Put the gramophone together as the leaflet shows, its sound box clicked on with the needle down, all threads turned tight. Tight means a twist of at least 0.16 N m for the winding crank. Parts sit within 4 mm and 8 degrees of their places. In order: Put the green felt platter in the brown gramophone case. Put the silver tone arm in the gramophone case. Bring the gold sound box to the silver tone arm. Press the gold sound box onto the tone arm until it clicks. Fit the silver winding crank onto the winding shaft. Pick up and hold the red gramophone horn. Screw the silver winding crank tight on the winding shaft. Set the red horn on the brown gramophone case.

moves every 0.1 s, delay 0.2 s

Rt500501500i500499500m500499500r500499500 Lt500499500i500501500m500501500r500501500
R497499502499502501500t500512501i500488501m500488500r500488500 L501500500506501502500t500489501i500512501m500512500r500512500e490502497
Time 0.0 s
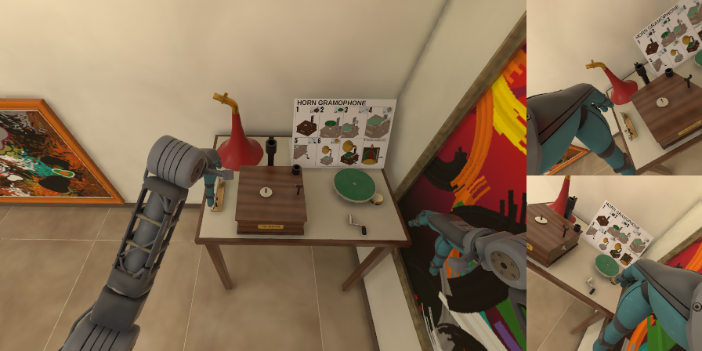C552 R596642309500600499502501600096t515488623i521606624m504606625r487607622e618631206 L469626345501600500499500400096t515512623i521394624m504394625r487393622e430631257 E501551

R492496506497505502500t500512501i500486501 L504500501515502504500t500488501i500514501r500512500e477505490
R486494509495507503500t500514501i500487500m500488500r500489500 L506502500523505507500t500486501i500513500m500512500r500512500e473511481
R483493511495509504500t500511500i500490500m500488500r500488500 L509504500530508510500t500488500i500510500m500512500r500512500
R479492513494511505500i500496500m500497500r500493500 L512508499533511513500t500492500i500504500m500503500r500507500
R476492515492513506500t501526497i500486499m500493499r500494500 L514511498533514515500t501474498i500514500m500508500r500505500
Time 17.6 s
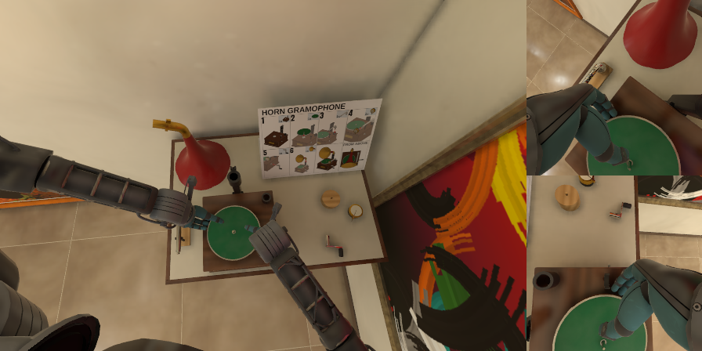C569 R493695278443575535567566467060t515509625i521584626m504585625r487584622e553646196 L458694289568573488570431482060t515491624i520417626m504415625r488415622e374585293 E524569

R502486500r500501500 L498486501
R501495500
hold
hold
hold
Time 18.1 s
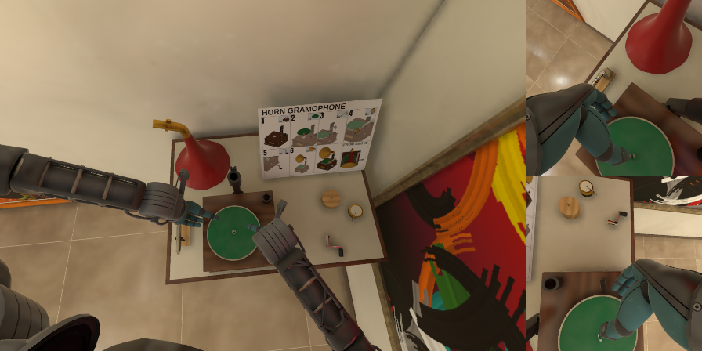C569 R495687278443575535567566467061t515509625i521585625m504584625r487585621e555646196 L456686290568573488571431482060t515491624i520416626m504416625r488415622e369581289 E524569

Rt500498500i501503501m500501500r500499500
Rt500492501i501510502m501507501r500484496
Rt500484500i502513501m501515501r501462478
Rt500482498i502516498m502518500r502461459
Rm502514499r503476457
Rr502492472
hold
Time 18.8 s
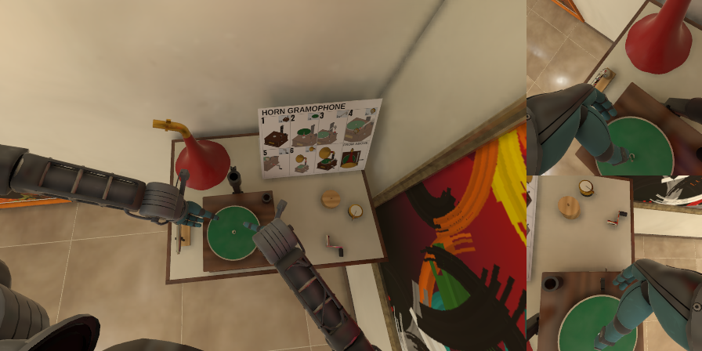C569 R495687278443575535567566467096t515492624i523603625m506601626r489543588e555646196 L456686290568573488571431482060t515491624i520416626m504416625r488415622e369581289 E524569

Rm500501500r500499494
Rr500501496
Rr500501497
hold
hold
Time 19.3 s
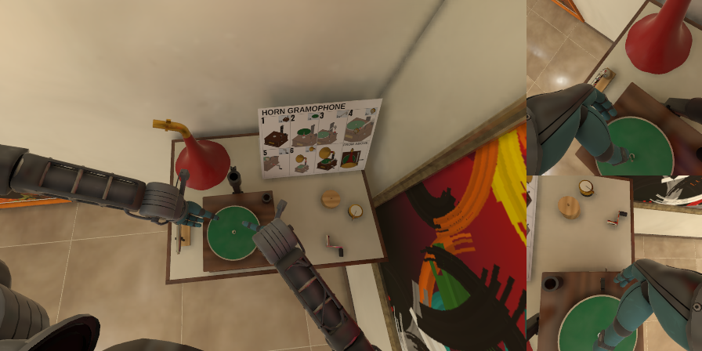C569 R495687278443575535567566467096t515488623i523605624m507606625r490540567e555646196 L456686290568573488571431482060t515491624i520416626m504416625r488415622e369581289 E524569

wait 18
R501484499498499507500t500510501i500488501m500488500 L499498502503493502500t500487500i501511500m500512500r500512500
R502467499496498516500 L497495505506486504500
R504453498495496524500t500508501i500489500m500488500e512498498 L497493507508479505500t500488500i500511500m500511500r500511499
R504444498495493528500t500507501i500497500m500495500e521495502 L496492509509474506500t501495499i500504499m500501499
R506439498498491529500t500507501m500498500e517496502 L498491509509471504500t502479495i499513497m500506498
R505438499501489530500t500518500i500493500m500494499r500500497e508498500 L498492508507469502500t500498500i500504500m500502500r500501500
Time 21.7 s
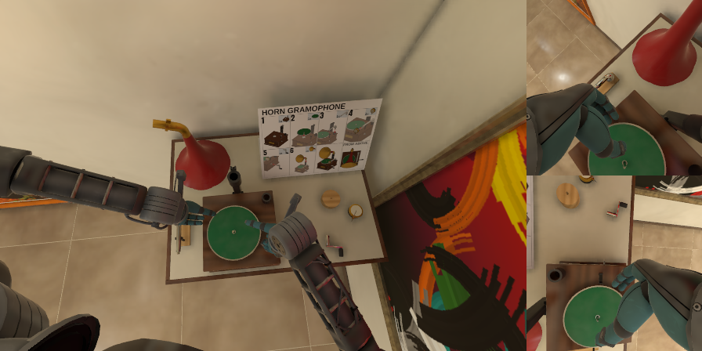C569 R495674277428563529553577465081t515498624i523593626m507594625r490540566e558646195 L454685292565576506576436491037t515479624i521427626m504428625r488427622e370582289 E524569

R505440499506486529500t500504500i500498500m500497500r500500499e505499500 L499493506505469500500t501485496i500510498m500507499
R508441500512484526500t500513499i500492500m500492499r500500498e517494504 L501493506503469497500t499509502i500495501m500499501
R511450500518483521500t500492500i500503500m500503501r500500502e521493504 L502493505501469495500
R513460501523482517500 L502493504500469493500t499511503
R514473501526482512500m500505500 L503494503498469492500
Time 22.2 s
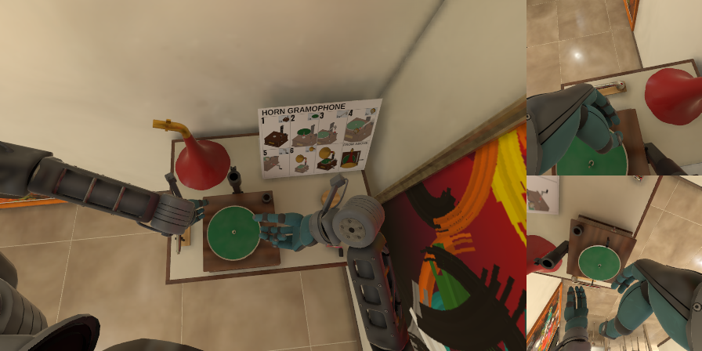C569 R497640276402516511513597478061t515511625i523587626m506587625r490540565e565643196 L453680298547575547572437528015t516465622i521437624m504433624r488430621e374586293 E524569

R516484500528482507500t500496499 L504494503497469492500
R520495501530483503500 L505494503495470491500e501496502
R523503502530484499500 L505494503494470491500e498495501
R527512504530485494500 L505493504493470491500e497496499
R532519507530486491500 L506494503492471490500
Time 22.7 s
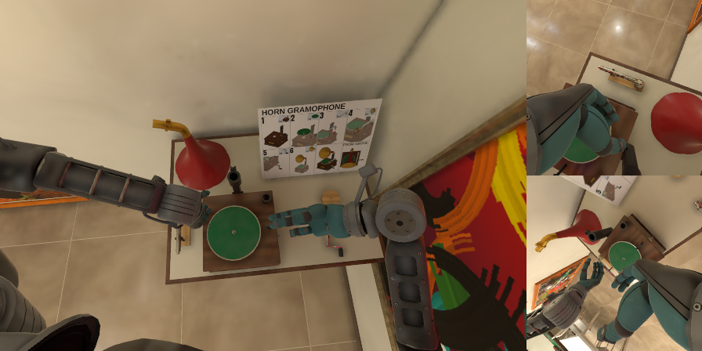C569 R506626275402499480494596527073t515503624i523590626m506591625r490540566e573641196 L454677301525572565535431563031t515476625i521431625m504430625r488430621e375586293 E524569

R535526508529487488500 L506493505491472490500
R537530509529488485500 L505493505491472490500
R541533509528489483500 L505493506490472490500
R544534509526489481500 L504493506489472490500
R547534509524489479500 L504492508488472490500
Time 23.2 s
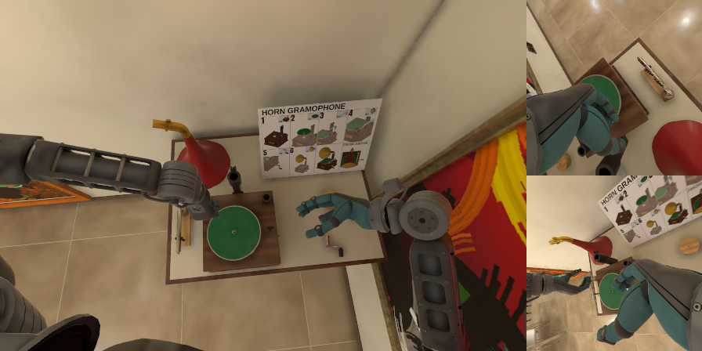C569 R526641278415538464496565576073t515503624i523590626m506591625r490540566e584636191 L457673303501581559478443579031t515476625i521431625m504430625r488430621e372584291 E524569

R549533509522489477500 L504491509488473490500
R551533508520490475500 L503491510487474490500
R552532507518490475500 L500492511486474490500
R552531507517491475500 L497493513485474490500
R552529507516492475500 L493494514485474491500
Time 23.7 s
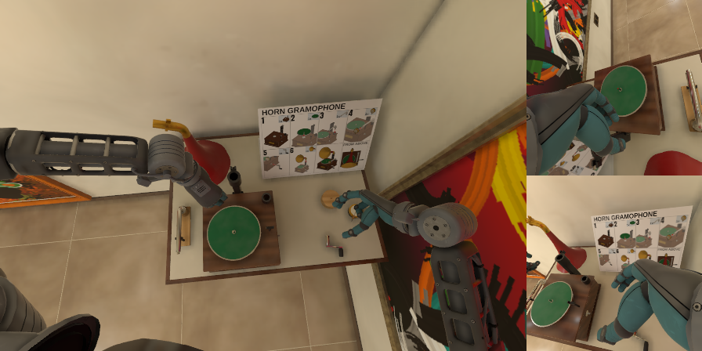C569 R551659283443577472498532595073t515503624i523590626m506591625r490540566e592631185 L458669306493592538435466568031t515476625i521431625m504430625r488430621e368581288 E524569

R549528506514492475500 L488495514486476492500
R545526505513493477500 L485496513487479493500
R537523504511494481500 L485497512489483494500
R528518503508495486500 L488499509491487496500
R516509502505498492500 L493500506495492498500
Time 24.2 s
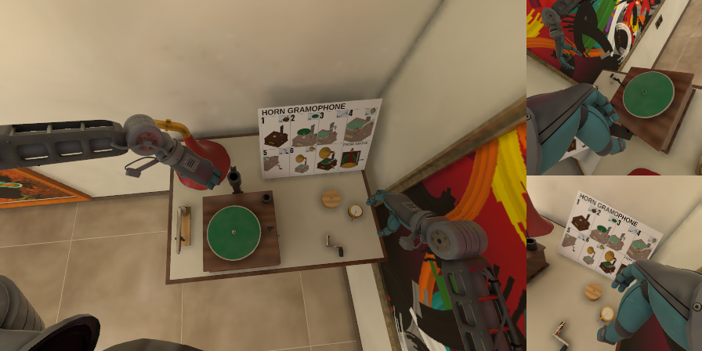C569 R580675287487599492491507599073t515503624i523590626m506591625r490540566e597625177 L454666312497600509407494536031t515476625i521431625m504430625r488430621e363577282 E524569

L498500502
hold
hold
B499500501
B497498510
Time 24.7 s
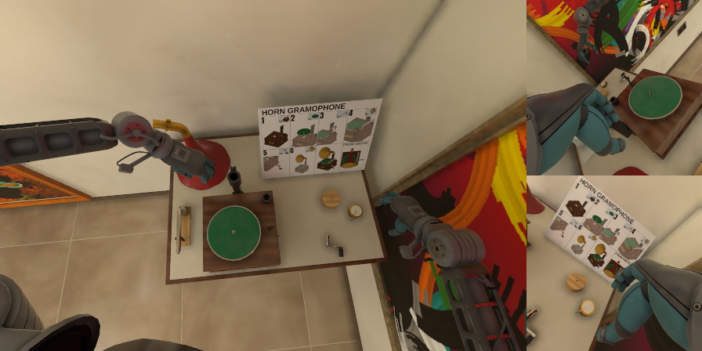C569 R588680288501600500487500599073t515503624i523590626m506591625r490540566e598625175 L451666314500600500403500524031t515476625i521431625m504430625r488430621e361575280 E524569

B493496527
B489494545
B486492556
R501500500 B484492560
B484494555
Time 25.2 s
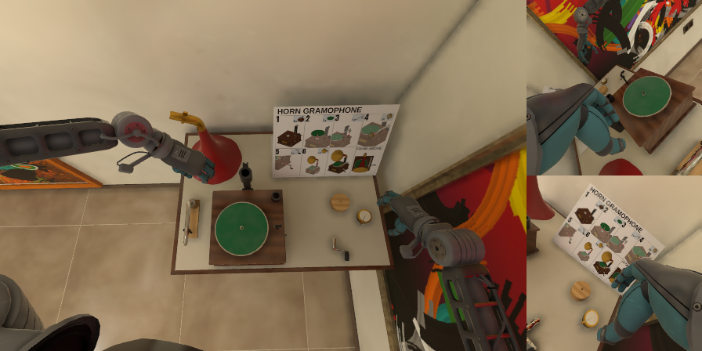C568 R590679288500600500485500599073t515503624i523590626m506591625r490540566e603623174 L452664310500600500402500521031t515476625i521431625m504430625r488430621e365574277 E524569

B487496544
B493497527
hold
hold
hold
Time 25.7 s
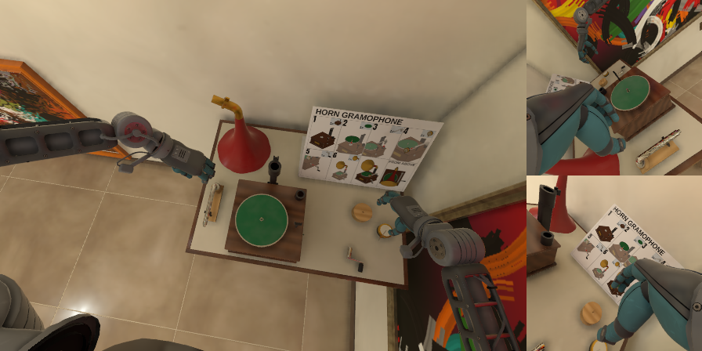C569 R594683288501600500487500599073t515503624i523590626m506591625r490540566e604627175 L456669314500600500403500524031t515476625i521431625m504430625r488430621e367578280 E524569

hold
hold
hold
R506511499 L500511500
R513523498 L500523500
R519533497 L500533499
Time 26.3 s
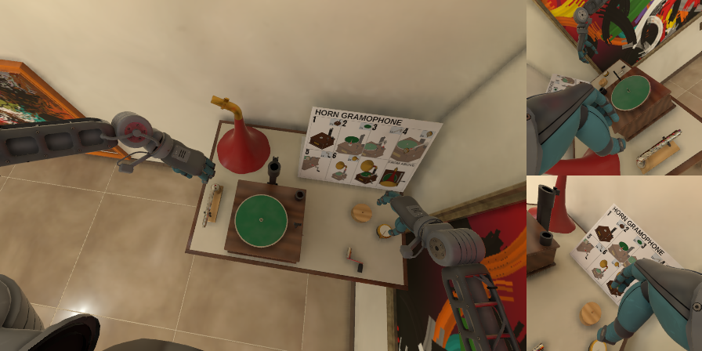C569 R594683288500600500488500599073t515503624i523590626m506591625r490540566e604627175 L456669314500600500403500524031t515476625i521431625m504430625r488430621e367578280 E524569

R524539497 L499539499
R526544496 L499544500
R527545496 L500545500
R525541497 L500541500
R522536497 L499536499
